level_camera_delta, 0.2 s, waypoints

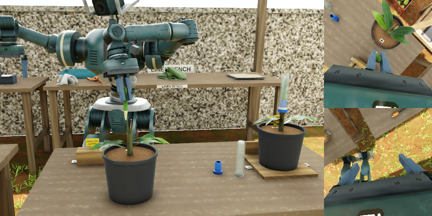R -631 178 1359, 0 100 0, -99 0 16, 110. L -116 207 1027, 19 94 -28, -83 0 -56, 12. Base. Camera 493, 0 23 97, 100 0 0

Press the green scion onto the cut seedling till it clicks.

R500500500 L506482474500520500496 B500500500
